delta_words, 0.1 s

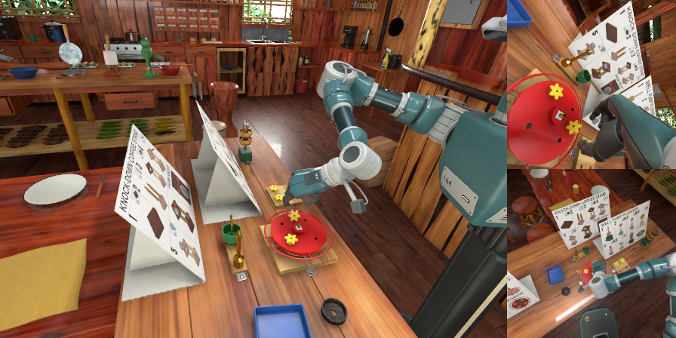R 144 472 591, -4 89 45, -100 0 -7, 26, tips 15 18 124, 15 75 125, 6 44 74, -10 40 66, -21 39 60. Base. Camera 593, 2 52 85, 100 -4 0

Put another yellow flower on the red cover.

R left 1 down 10 cw 2 open 1t500500500i500501500m500500500r500501499l500500499 B500500500
